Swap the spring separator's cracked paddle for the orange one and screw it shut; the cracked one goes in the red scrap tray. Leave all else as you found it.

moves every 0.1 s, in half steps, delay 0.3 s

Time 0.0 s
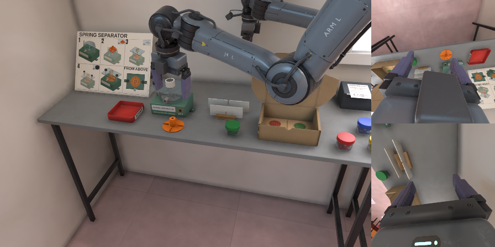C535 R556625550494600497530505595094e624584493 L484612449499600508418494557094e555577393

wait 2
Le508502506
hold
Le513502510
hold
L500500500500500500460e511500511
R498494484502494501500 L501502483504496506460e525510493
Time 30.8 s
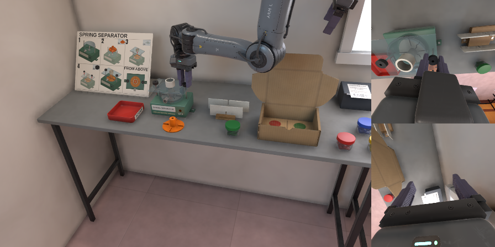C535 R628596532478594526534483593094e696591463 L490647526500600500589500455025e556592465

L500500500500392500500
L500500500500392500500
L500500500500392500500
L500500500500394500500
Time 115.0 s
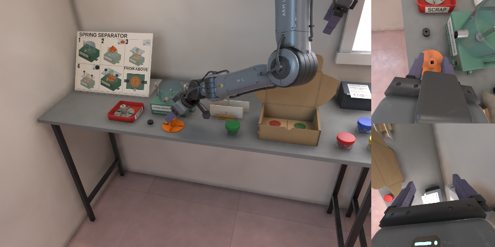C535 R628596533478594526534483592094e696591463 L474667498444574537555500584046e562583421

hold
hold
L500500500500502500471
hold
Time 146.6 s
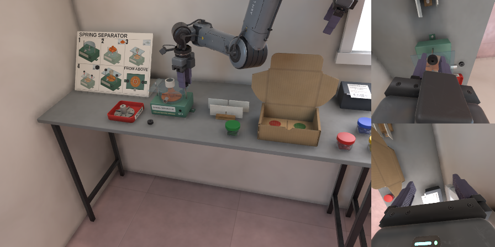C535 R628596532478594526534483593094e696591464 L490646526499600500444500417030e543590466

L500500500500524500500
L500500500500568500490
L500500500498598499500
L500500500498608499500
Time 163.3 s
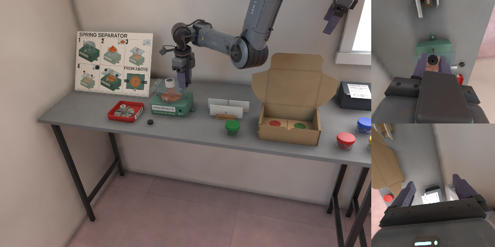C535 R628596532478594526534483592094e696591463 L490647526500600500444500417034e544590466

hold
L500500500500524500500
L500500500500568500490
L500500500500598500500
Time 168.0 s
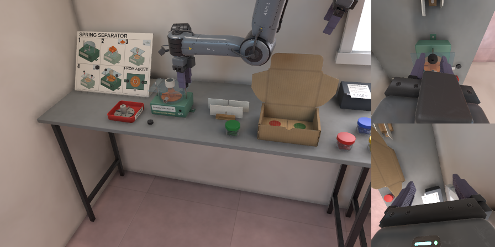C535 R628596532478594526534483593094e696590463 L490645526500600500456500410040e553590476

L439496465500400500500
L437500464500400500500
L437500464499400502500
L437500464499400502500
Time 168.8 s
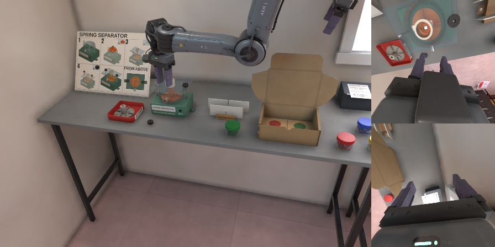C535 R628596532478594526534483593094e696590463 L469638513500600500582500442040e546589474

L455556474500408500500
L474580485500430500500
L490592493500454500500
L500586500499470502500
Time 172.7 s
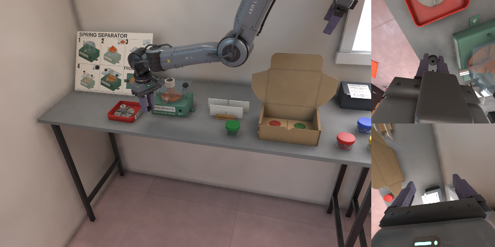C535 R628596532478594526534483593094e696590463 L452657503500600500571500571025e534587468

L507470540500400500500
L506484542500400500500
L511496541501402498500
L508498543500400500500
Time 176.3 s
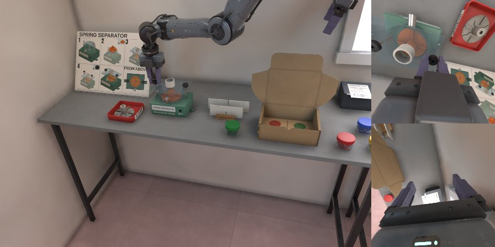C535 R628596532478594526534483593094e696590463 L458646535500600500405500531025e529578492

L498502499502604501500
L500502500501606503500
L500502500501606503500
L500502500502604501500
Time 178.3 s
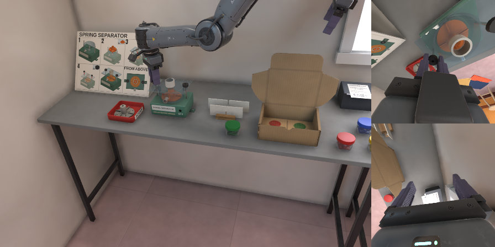C535 R628596532478594526534483593094e696590463 L458646535500600500548500413025e517577479

hold
hold
L500500500
hold
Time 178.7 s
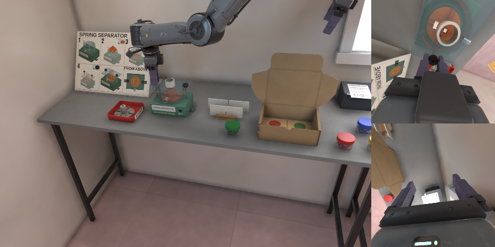C535 R628596533478594526534483592094e696590463 L458646535500600500494500400025e512574477

hold
hold
L500500500500500500510
L500500500500500500509
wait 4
L500500500500482500500
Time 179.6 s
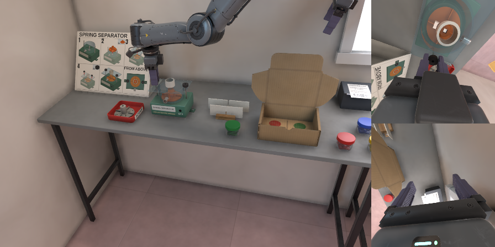C535 R628596532478594526534483593094e696590463 L458646535500600500494500400025e512574478

L500500500500442500500
L501502498500410500500
L500502500500398500500
L500500500500398500500
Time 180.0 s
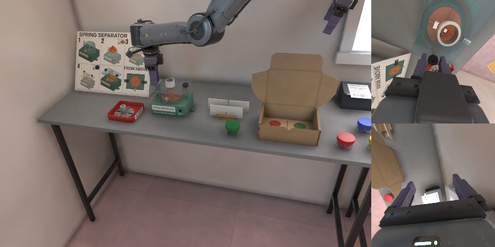C535 R628596532478594526534483593094e696590463 L458646535500600500499500400034e512574478

L500498500500398500500
L501500498500396500500
L500502500500396500500
L500500500498398499500
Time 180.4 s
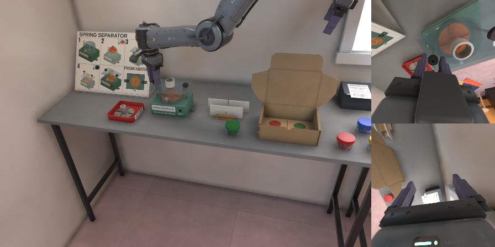C535 R628596532478594526534483592094e696590463 L458647535500600500559500419034e519578479

L500500500498398499500
L499500502499398502500
L502500501499398502500
L500500500500398500500
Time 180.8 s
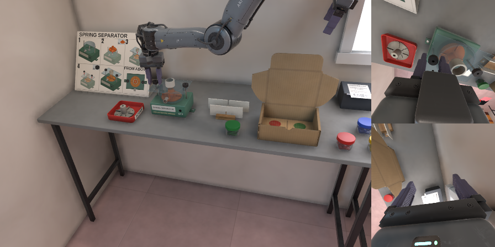C535 R628596532478594526534483592094e696590463 L458646535501600500600499496034e526581480

L500500500500398500500
L500500500500398500500
L500500500500396500500
L500500500498398499500
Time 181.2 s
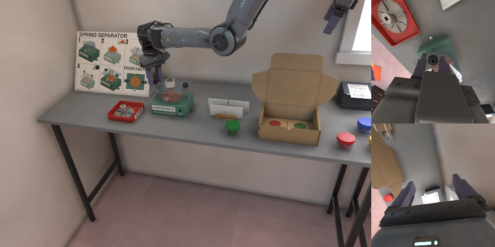C535 R628596532478594526534483592094e696590463 L458646535500600501573500569034e529583480

L500500500498398499500
L497500501500398500500
L500500500500398500500
L500500500500398500500
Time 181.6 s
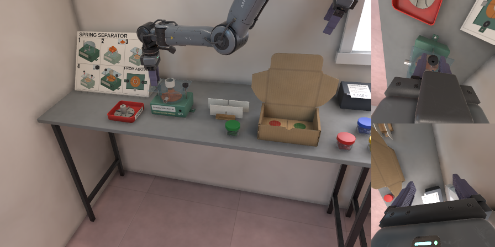C535 R628596532478594526534483592094e696590463 L458647535500600500502500600034e530582483

L500500500500398500500
L500500500498398499500
L500498500498398499500
L497498501500398500500
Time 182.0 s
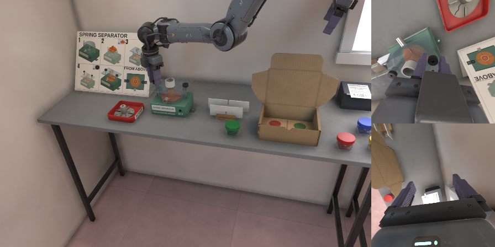C535 R628596532478594526534483592094e696590463 L458647535500600501437500578034e530581487

L500500500500398500500
L502500501498414499500
L500500500498454499500
hold
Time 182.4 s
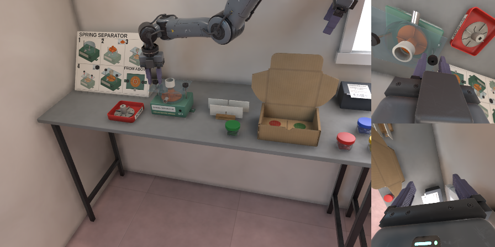C535 R628596532478594526534483592094e696590463 L458646535500600501400500510034e529577494

hold
hold
L502500501500502500485
L500500500
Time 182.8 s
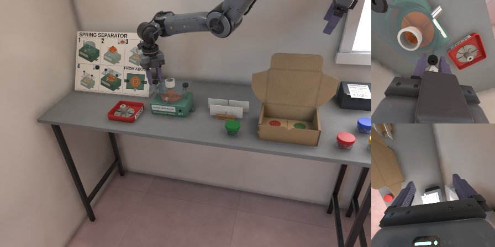C535 R628596533478594526534482592094e696590463 L458646535500600501408501460034e528574499

hold
hold
hold
hold
L500500500500516500500
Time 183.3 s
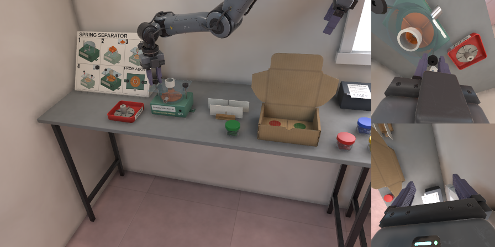C535 R628596532478594526534483593094e696590463 L458647535501600501408501461025e528574499

L497500501499556502490
L497500501499590502500
L498500499502602501500
L500500500502604501500
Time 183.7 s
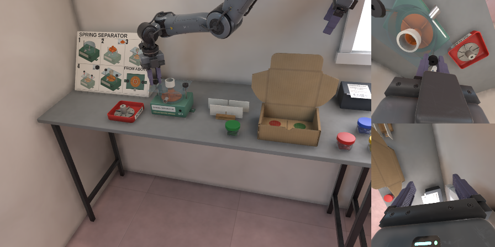C535 R628596532478594526534483593094e696590463 L458647535501600501406501466025e528574499

L500500500499604502500
L500500500499604502500
L500500500501604503500
L500500500502604501500
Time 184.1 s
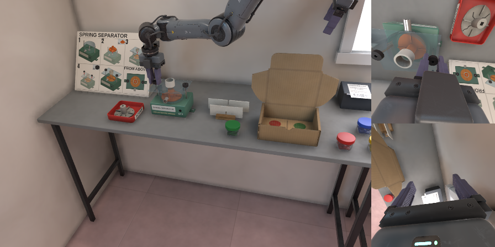C535 R628596532478594526534483593094e696590463 L458647535501600501411501546025e529579491

L500500500502606501500
L500500500502606501500
L500500500502604501500
L500500500502604501500
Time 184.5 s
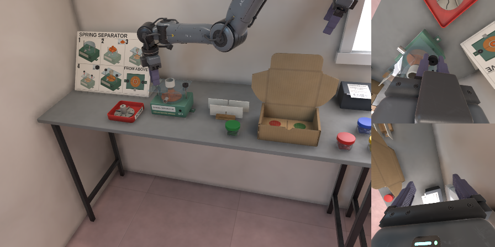C535 R628596532478594526534483593094e696590463 L458647535501600500471500596025e530581485

L500500500502604501500
L500500500500604500500
L501500498500604500500
L501500498502604501500
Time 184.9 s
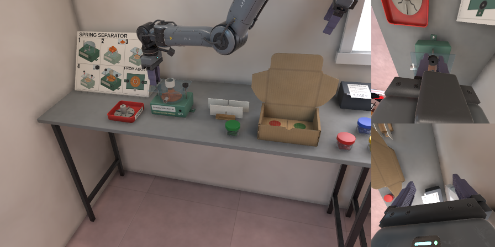C535 R628596532478594526534483593094e696590463 L458647535500600500540500592025e530583482

L501500498500604500500
L499500497500604500500
L499500497500604500500
L499500497499604502500
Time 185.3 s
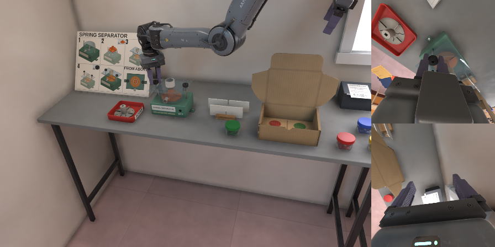C535 R628596533478594526534483592094e696590463 L458647535500600501593500536025e528582480

L499500497499604502500
L499500497500604500500
L498500499500604500500
L498500499501602503500
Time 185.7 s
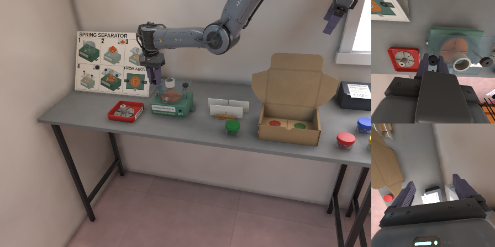C535 R628596533478594526534483592094e696590463 L458647535500600500586500450025e524581479

L498500499501604503500
L499500497502588501500
L499500497500546500500
hold
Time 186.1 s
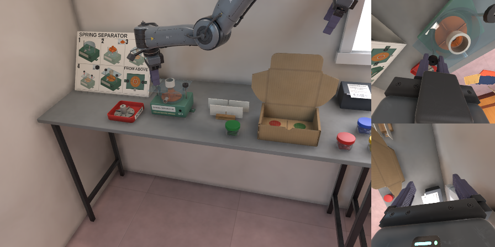C535 R628596533478594526534483593094e696590463 L458647535500600500525500403025e517577478

hold
L498500499500500500510
L498500499500500500509
hold
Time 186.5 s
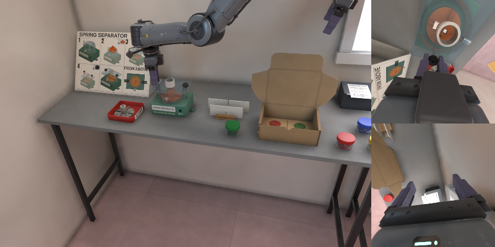C535 R628596533478594526534483592094e696590463 L458647535500600500494500400025e512574477

hold
L500500500500496500500
L500500500500464500500
L500500500500422500500
L502500501500402500500
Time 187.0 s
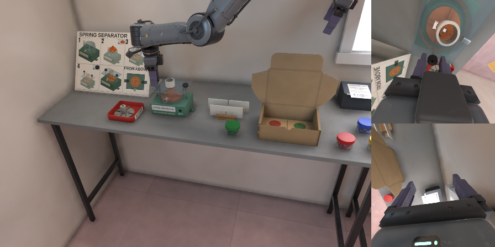C535 R628596532478594526534483593094e696590463 L458647535500600500494500400034e512574477

L502500501500398500500
L500500500500396500500
L500500500500398500500
L500500500500398500500
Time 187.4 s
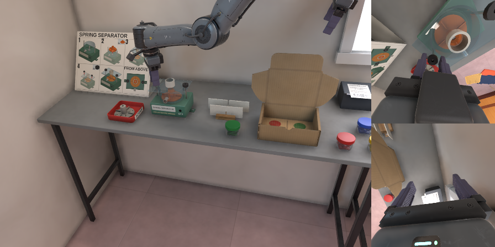C535 R628596532478594526534483592094e696590463 L458647535500600500542500409034e517577478

L500500500500398500500
L500500500498398499500
L500500500497398501500
L499500502499398502500
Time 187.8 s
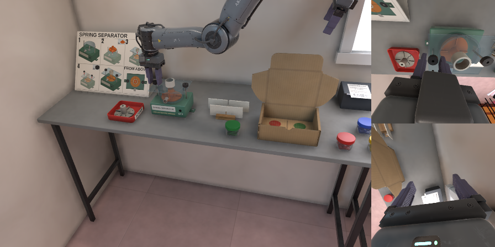C535 R628596532478594526534483592094e696590463 L458647535501600501594500467034e524581479

L500502500500398500500
L500500500500396500500
L500498500500396500500
L500500500500398500500
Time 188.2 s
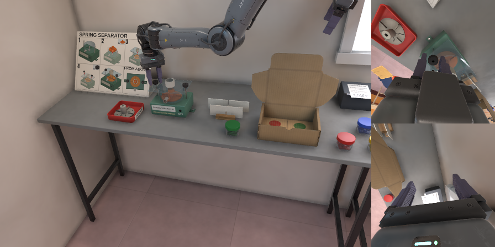C535 R628596533478594526534483592094e696590463 L458647535500600500590500544034e528582480

L500500500498398499500
L500500500498398499500
L499500502500398500500
L500500500500398500500
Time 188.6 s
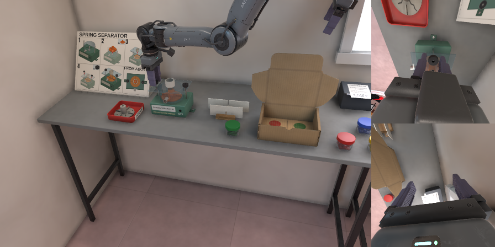C535 R628596532478594526534483592094e696590463 L458647535500600501531499595034e530583482

L500500500500398500500
L500500500498398499500
L500500500498396499500
L499498502500396500500
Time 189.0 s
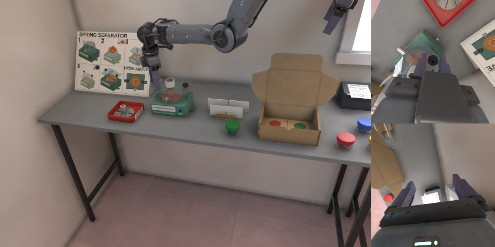C535 R628596532478594526534483592094e696590463 L458647535500600501463499593034e530582485

L500500500500398500500
L500500500498398499500
L500500500498402499500
L500500500498434499500
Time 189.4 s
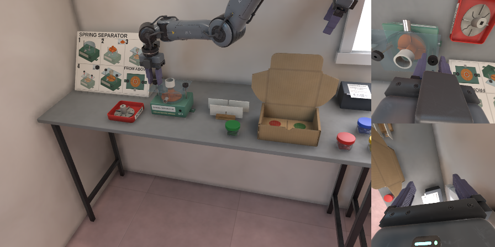C535 R628596532478594526534483592094e696590463 L458647535500600501408500538034e530579492

L501500498498474499500
hold
L500500500
L499500502500502500485
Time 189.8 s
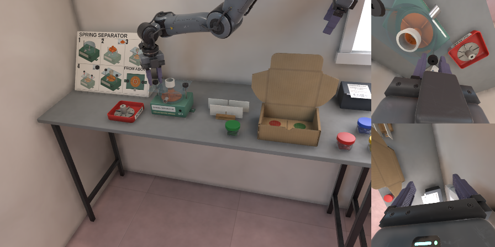C535 R628596533478594526534482592094e696590463 L458647535500600501407501462034e528574499

hold
hold
L500500500
hold
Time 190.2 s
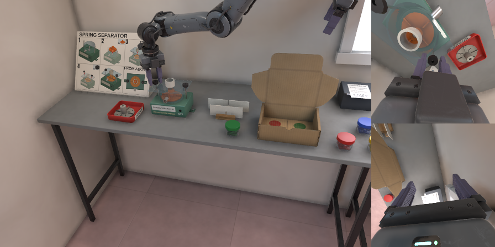C535 R628596532478594526534483592094e696590463 L458647535501600500408501461034e528574500

hold
L500500500500504500500
L500500500500536500500
L498500499502576501490
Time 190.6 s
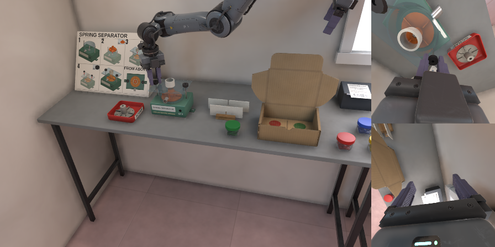C535 R628596532478594526534483592094e696590463 L458647535501600500408501461025e528574500

L498500499501598503500
L498500499499604502500
L498500499499604502500
L498500499499604502500
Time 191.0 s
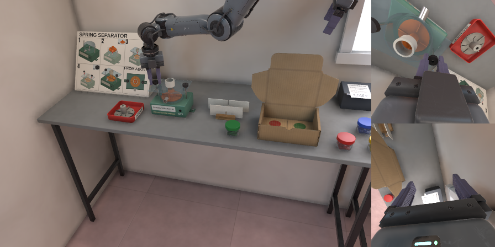C535 R628596532478594526534483593094e696590463 L458647535501600501400501498025e528576496

L498500499499604502500
L498500499502604501500
L498500499502604501500
L498500499501606503500
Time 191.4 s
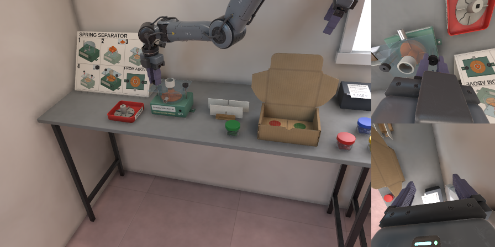C535 R628596532478594526534483593094e696590463 L458647535500600500429500570025e530580489

L498500499501604503500
L498500499502604501500
L498500499502604501500
L498500499502604501500
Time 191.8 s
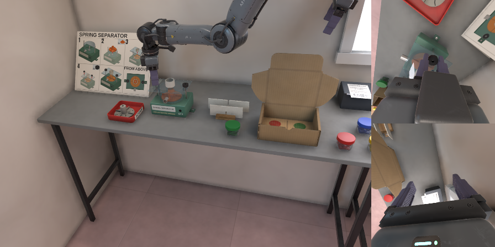C535 R628596532478594526534483593094e696590463 L458647535500600500501500600025e530582484

L498500499502604501500
L498500499500604500500
L498500499500606500500
L498500499500606500500
